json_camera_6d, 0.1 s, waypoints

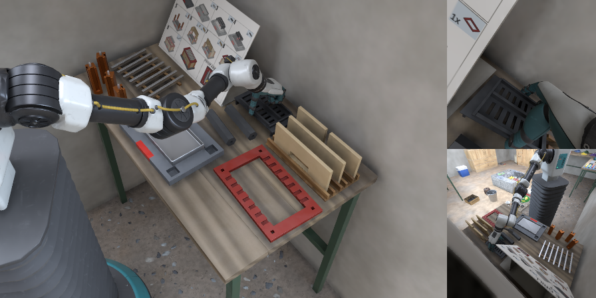R 138 -146 1489, 0 66 75, 81 -44 38, 96, tips 15 -12 123, 24 106 124, 6 106 125, -10 40 66, -21 39 59. Base. Camera 1071, 0 -65 -76
{"arm": {"position": [0.138, -0.146, 1.489], "rotation": [-0.588, -0.610, 0.531, 0.809, -0.445, 0.385], "gripper": 0.096, "thumb": [0.015, -0.012, 0.123], "index": [0.024, 0.106, 0.124], "middle": [0.006, 0.106, 0.125], "ring": [-0.010, 0.040, 0.066], "little": [-0.021, 0.039, 0.059]}, "base": [0.000, 0.000, 0.000]}

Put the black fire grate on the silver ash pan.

{"arm": {"position": [0.139, -0.146, 1.489], "rotation": [-0.588, -0.610, 0.531, 0.809, -0.444, 0.385], "gripper": 0.096, "thumb": [0.015, -0.010, 0.124], "index": [0.024, 0.104, 0.125], "middle": [0.006, 0.105, 0.125], "ring": [-0.010, 0.040, 0.066], "little": [-0.021, 0.039, 0.059]}, "base": [0.000, 0.000, 0.001]}
